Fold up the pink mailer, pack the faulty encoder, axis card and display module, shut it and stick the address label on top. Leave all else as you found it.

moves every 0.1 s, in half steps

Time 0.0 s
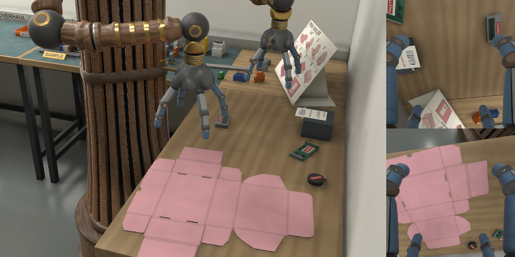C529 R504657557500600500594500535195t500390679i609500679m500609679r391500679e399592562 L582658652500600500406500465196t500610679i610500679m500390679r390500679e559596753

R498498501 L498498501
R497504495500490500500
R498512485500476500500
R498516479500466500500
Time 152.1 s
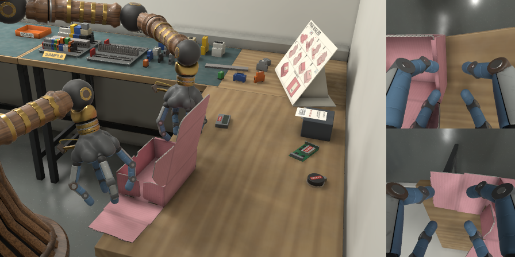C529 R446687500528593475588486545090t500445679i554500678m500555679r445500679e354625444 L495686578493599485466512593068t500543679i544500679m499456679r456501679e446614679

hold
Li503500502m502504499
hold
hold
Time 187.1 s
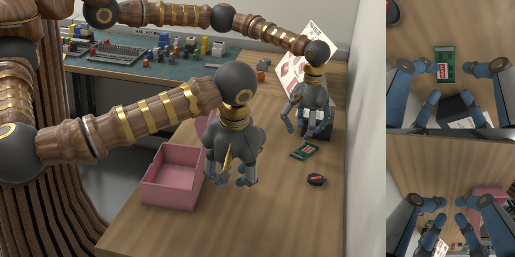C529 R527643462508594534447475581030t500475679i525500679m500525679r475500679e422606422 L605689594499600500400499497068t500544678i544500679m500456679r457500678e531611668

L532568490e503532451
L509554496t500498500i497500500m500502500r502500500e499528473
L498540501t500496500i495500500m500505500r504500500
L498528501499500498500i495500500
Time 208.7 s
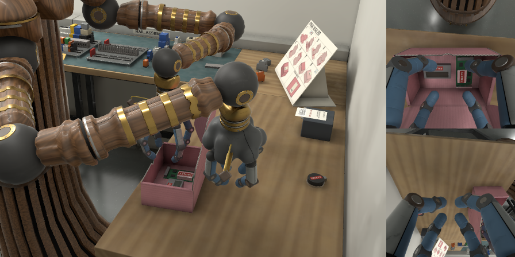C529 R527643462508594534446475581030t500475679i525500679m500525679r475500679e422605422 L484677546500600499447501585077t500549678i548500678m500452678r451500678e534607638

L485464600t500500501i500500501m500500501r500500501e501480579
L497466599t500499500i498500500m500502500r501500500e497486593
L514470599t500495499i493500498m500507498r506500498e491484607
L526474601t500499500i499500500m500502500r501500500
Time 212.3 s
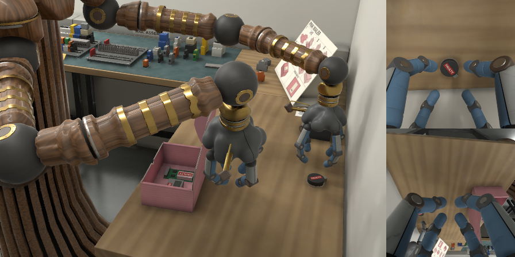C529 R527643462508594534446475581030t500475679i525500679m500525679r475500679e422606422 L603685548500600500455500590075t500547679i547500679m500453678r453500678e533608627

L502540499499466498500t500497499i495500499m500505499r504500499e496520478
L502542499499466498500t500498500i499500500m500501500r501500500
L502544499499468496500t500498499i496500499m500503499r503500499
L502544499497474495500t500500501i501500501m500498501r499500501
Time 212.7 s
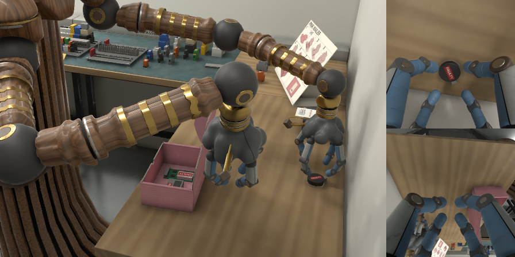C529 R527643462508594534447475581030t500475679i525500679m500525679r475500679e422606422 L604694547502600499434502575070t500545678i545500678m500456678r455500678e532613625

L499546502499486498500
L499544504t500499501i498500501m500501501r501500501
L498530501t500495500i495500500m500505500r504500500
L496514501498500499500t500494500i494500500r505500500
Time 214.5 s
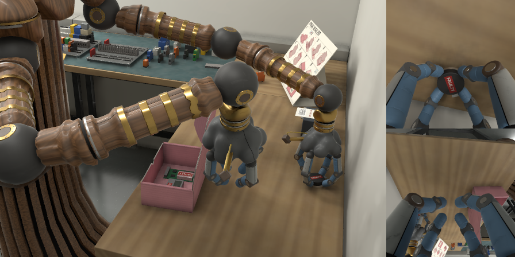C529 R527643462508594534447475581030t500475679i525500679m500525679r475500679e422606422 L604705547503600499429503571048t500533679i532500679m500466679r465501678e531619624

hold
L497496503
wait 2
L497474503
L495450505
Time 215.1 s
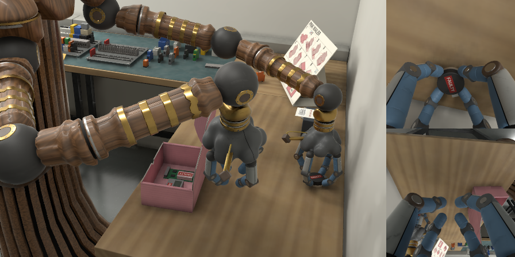C529 R527643462508594534447475581030t500475679i525500679m500525679r475500679e422606422 L604703547503600499430503571048t500533679i532500679m500466679r465501678e531618624

L487426509e509462511
L476418518e510456530
L465424538499506502500
L455442558501512502500
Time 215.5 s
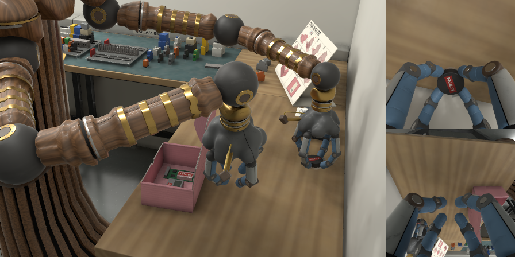C529 R527643462508594534446475581030t500475679i525500679m500525679r475500679e422605422 L600687550503600499431503572048t500533679i532500679m500466679r465501678e534609635

L447454570501514504500
L444456574501516504500e498484589
L444458576501516504500e495482586
L442458573501514504500e493482579
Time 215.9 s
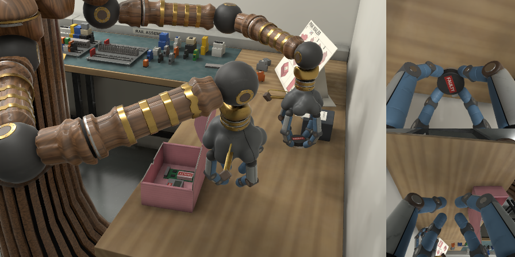C529 R527643462508594534446475581030t500475679i525500679m500525679r475500679e421605422 L588677565502600499439502579048t500533679i532500679m500466679r465501678e533605657

L442458573501514504500e489482576
L448458568503514505500
L467474545
L487492517501504504500
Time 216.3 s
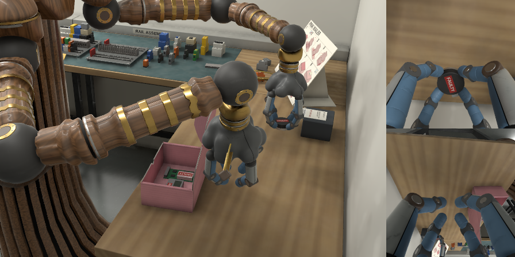C529 R527643462508594534446475581030t500475679i525500679m500525679r475500679e422606422 L578670578501600500446501584048t500533679i532500679m500466679r465501678e530601672

hold
Li488500495m502512495r511499496
hold
L497498503
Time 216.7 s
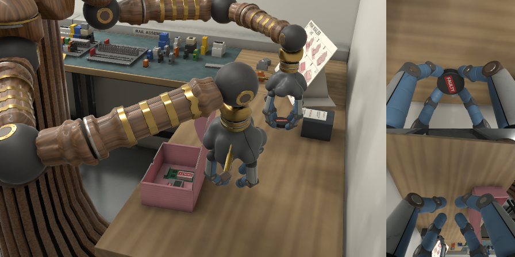C529 R527643462508594534447475581030t500475679i525500679m500525679r475500679e422606422 L578670578499600500447500585048t500533679i532500679m500466679r465500678e530602672

hold
L499500504
hold
hold
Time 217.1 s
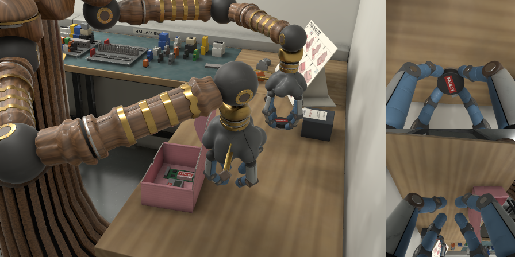C529 R527643462508594534447475581030t500475679i525500679m500525679r475500679e422606422 L578670579499600500447500585048t500533679i532500679m500466679r465500678e530602672

hold
hold
B494500500
B483500500
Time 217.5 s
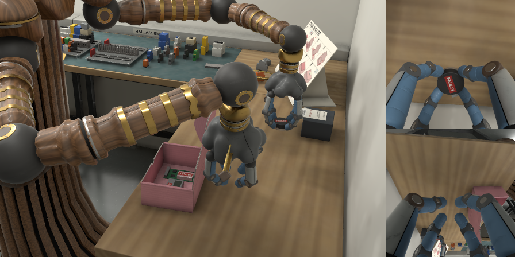C529 R526644462508594534447475581030t500475679i525500679m500525679r475500679e421606422 L577671579499600500447499585048t500533679i532500679m500466679r465500678e530602672

B470500500
B459500500
B449500500
B442500500
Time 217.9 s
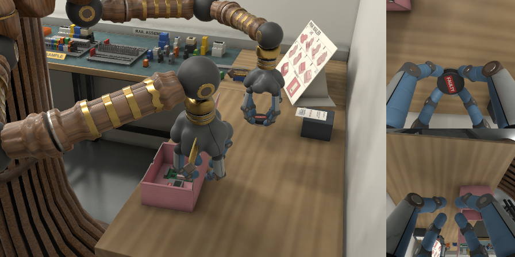C529 R507643468508594534446475581030t500475679i525500679m500525679r475500679e404605427 L558670585499600500447500585048t500533679i532500679m500466679r465500678e514601678

B438500500
B437500500
B438500500
B440500500
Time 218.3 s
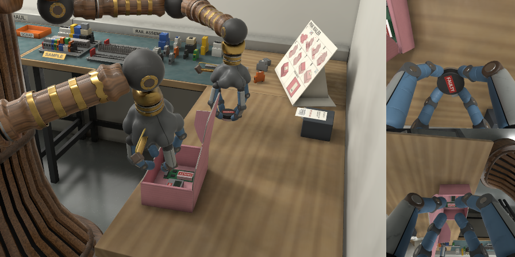C529 R481643477508594534446475581030t500475679i525500679m500525679r475500679e379606436 L532670593499600500447500585048t500533679i532500679m500466679r465500678e487602686

B445500500
B453500500
Lt500492496m500512495r511500496 B462500500
B473500500
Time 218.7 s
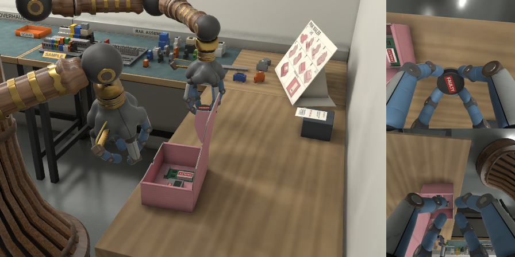C529 R462643483508594534446475581030t500475679i525500679m500525679r475500679e359606442 L513670599500600500447500585048t500533679i532500679m500466679r465500678e467602692

B485500500
hold
hold
hold
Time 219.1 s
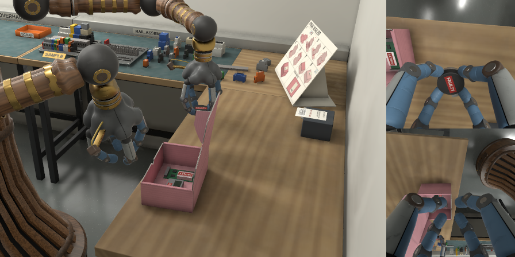C529 R461644483508594534447475581030t500475679i525500679m500525679r475500679e355606443 L512671599499600500447499585048t500533678i532500679m500466679r465500678e464602693

hold
hold
hold
hold
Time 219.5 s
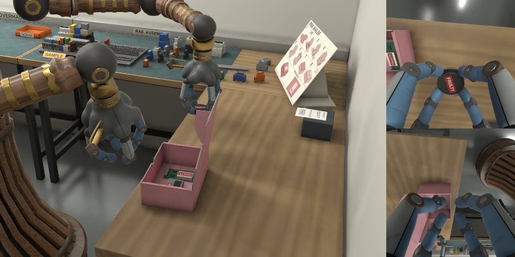C529 R460643483508594534447475581030t500475679i525500679m500525679r475500679e355606443 L511670600500600500447500585048t500533678i532500679m500466679r465500678e464602693

hold
hold
hold
L460486480
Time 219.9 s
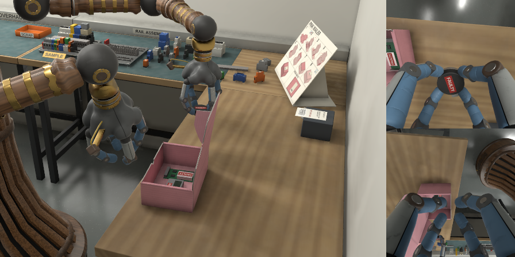C529 R460643483508594534447475581030t500475679i525500679m500525679r475500679e355606443 L510670599499600500447499585048t500533678i532500679m500466679r465500678e464602693

L421474457500502500500
L410476442501502498500e509488469
L423484435501502498500e510490457
L438496423e511500437
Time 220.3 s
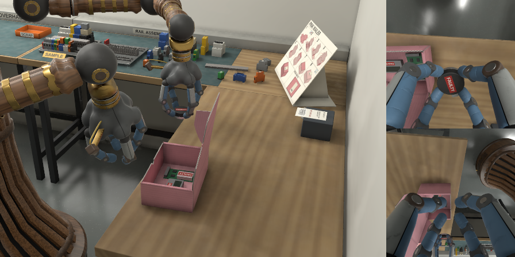C529 R460643483508594534446475581030t500475679i525500679m500525679r475500679e355606443 L493666586501600500448500586048t500533678i532500679m500466679r465500678e465600688

L451508414e513508423
L459518408
L467520404
L480518401e503510399
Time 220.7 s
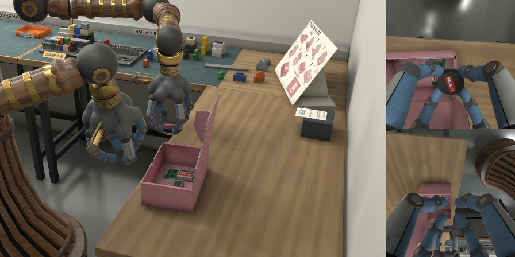C529 R460643483508594534446475581030t500475679i525500679m500525679r475500679e355606443 L485671564500600501448499586048t500533678i532500679m500466679r465500678e467602670

L492520400e498506396
L501518401e493512392
L503520399e486516392
L506520398e480512393
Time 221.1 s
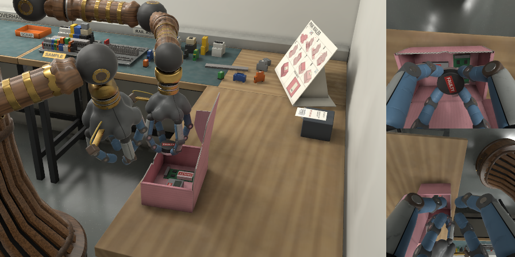C529 R460643483508594534447475581030t500475679i525500679m500525679r475500679e355606443 L486675541499600501448499586048t500533678i532500679m500466679r465500678e466604647

L507518407e476512394
L505508443e481508433
L500500484
hold
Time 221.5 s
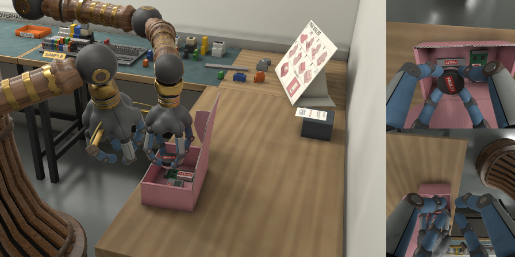C529 R460643483508594534446475581030t500475679i525500679m500525679r475500679e355605443 L487678531500600501448499586048t500533678i532500679m500466679r465500678e463604632

hold
hold
L499496502498500499500
L504514501
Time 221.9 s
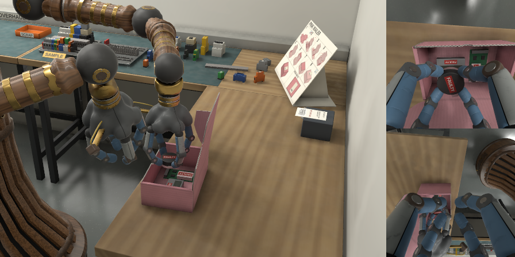C529 R460643483508594534446475581030t500475679i525500679m500525679r475500679e355605443 L487678531500600500448500586048t500533678i532500679m500466679r465500678e463605633

L515548500500496500500
L519572499
L512576501e491542481
L503564503e493532488
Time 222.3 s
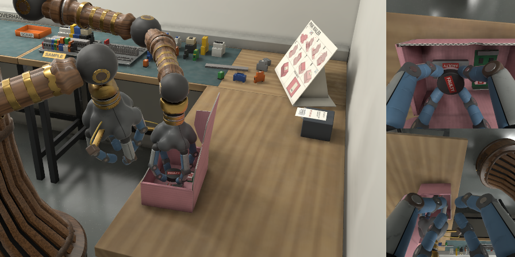C529 R460644483508594534447475581030t500475679i525500679m500525679r475500679e355605443 L490693530500600501447499585048t500533678i532500679m500466679r465500678e462612631

L499544502e494522492
L497526503
L497514503
L499506504t500496499i494500498m501506498r506500498
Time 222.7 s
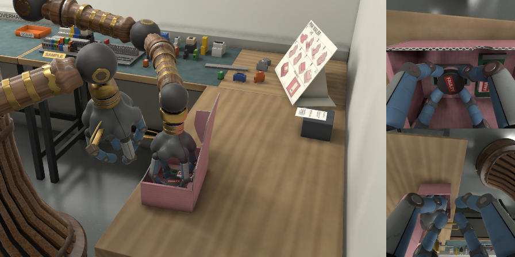C529 R460643483508594534446475581030t500475679i525500679m500525679r475500679e355606443 L490699530500600500447500585048t500533678i532500679m500466679r465500678e461616630

L499502502t500499500i499500500m500501500r501500500
Lt500501500i501500500m500499500r499500500
Lt500501500i502500500m500498500r498500500
Lt500502499i502500499m500498499r498500499
Lt500503500i503500500m500497500r497500500
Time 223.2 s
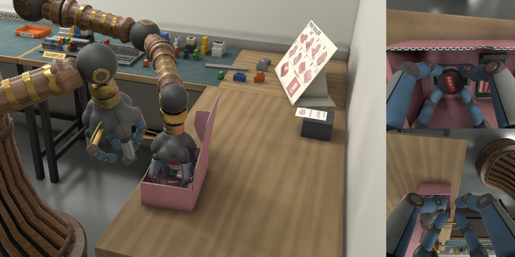C529 R460643483508594534446475581030t500475679i525500679m500525679r475500679e355606443 L490700530500600500447500585053t500536679i535500679m500464678r463501678e461616630

Lt500509500i510500500m500492500r492500500
Lt500509500i511500500m500491500r492499500
Lt500507500m500493500
Li504500500
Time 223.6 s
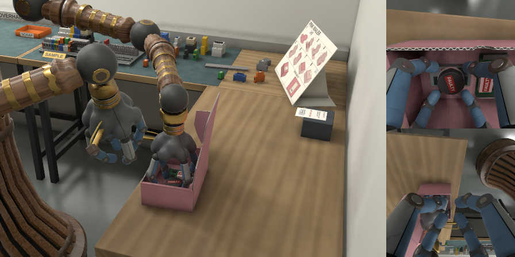C529 R460643483508594534447475581030t500475679i525500679m500525679r475500679e355606443 L490700530500600500447500585069t500544679i544500679m500456678r456500678e461616630

hold
Lt500501500
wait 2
R544498506501500502500 L498456508
R589500508500500506500e599482540 L498414514t500497500i497500500m500502500r502500500
R608502514500500508500e622472553 L506402522498502499500t500498500i497500499r501500500
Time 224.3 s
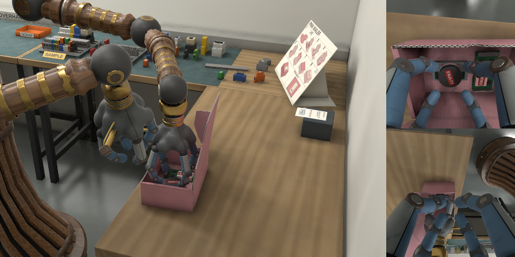C529 R469643483506593535447473580030t500475679i525500679m500525679r475500679e365604447 L490690531500600500447500585071t500545679i545500679m500455679r455500678e462611633

R606502513500500508500e620474562 L509412534499504498500t500495499i493500498m500507499r506500499e512456532
R603502512500500506500 L511420549497510495500t500496500i496500500m500504500r503500500
R599496511498500506500 L515422556496514493500t500491500i491500500m500508500r508500500
R584500511499500504500 L516442554495514495500t500489501i490500501m500510501r510500501
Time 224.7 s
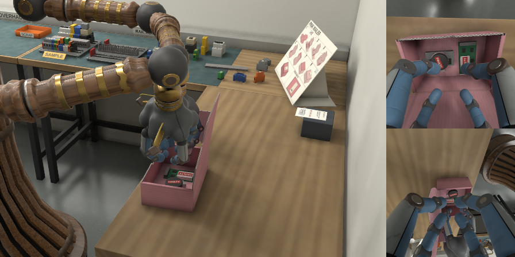C529 R492644485499593536449468580030t500475679i525500679m500525679r475500679e389599462 L493673540505600497453504588060t500539679i539500678m500460678r459500678e466602645

R570498509497500503500 L515450544495510495500t500489500i489500500m500511500r510500500
R561500505497500503500e583474590 L513456537497510495500t500489500i489500500m500512500r511500500e506480537
R546500507e571476580 L516450540497510495500t500494500i495500500m500506500r505500500e506474539
R521498506498502499500 L521438552496514493500t500496500i495500500m500505500r504500500e503474555
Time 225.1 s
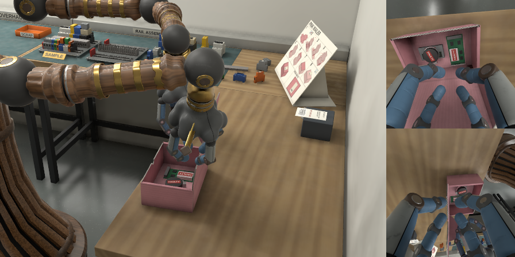C529 R505644486495593536449467579030t500476679i525500679m500525679r475500679e405594478 L497663549508599494461509592034t500526679i527500679m500473679r471500679e467597656

R503498505 L522428562494516490500t500499500i499500500m500501500e502474569
L520432570494516490500t500496498i495500498m500505498r505500498e498474574
L520438576494516492500t500499500i499500500m500501500r501500500e495478578
L524438579494516492500t500499499i498500499m500502499r501500499e492478581
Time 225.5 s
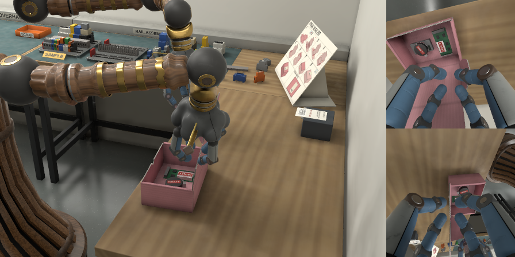C529 R506645486496593536450467580030t500475679i525500679m500525679r475500679e406594479 L502648563515598488473516595028t500523678i524500678m500476678r474500678e467590673

L517452565493514494500t500497499i495500498m500505498r504500498
L507478535t500501501i500500501m500500501r501500501
Lt500502501
L499500498502500499500
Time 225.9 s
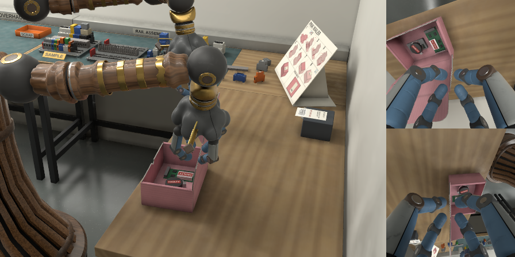C529 R506644487496593536450468580030t500476679i525500679m500525679r475500679e406594479 L505642572517597483480520596027t500524679i523500678m500477679r475500678e465589683

Lm500498500
Li501500500
Lr501500500
hold
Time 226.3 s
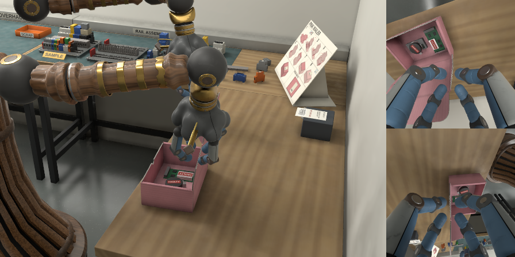C529 R506644486496593536450467580030t500476679i525500679m500525679r475500679e406594479 L505642572517597484480519596030t500525679i524500679m500475679r475500679e465588683

R495496505 L498498501
hold
R493498502
hold
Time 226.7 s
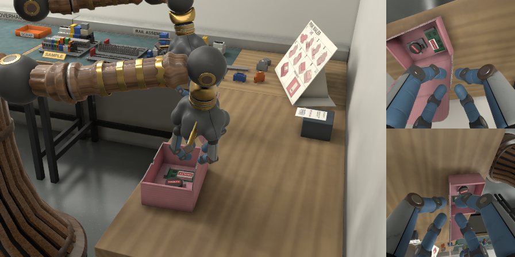C529 R506644487496593536450467580030t500476679i525500679m500525679r475500679e405594478 L505642572517597484480519596031t500525679i525500679m500475679r475500679e465588683

hold
R499508512500498500500 L504508501498504499500
R498516520 L511520499498508499500
R500522523500498500500 L513526497498508499500
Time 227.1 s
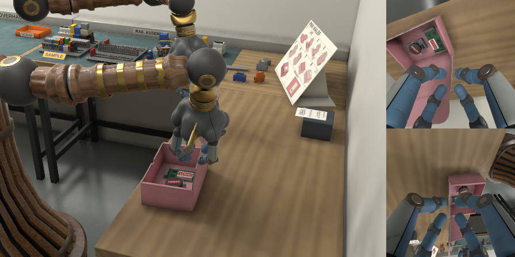C529 R506646489496593536449467580030t500476679i525500679m500525679r475500679e405595478 L506644572517597483483520597031t500525679i525500679m500475679r475500679e465590683

R498524520501498498500 L511526497498508499500
R496530522 L509532496
R495536519 L508540494500502500500e504520487
R495542519 L507544491
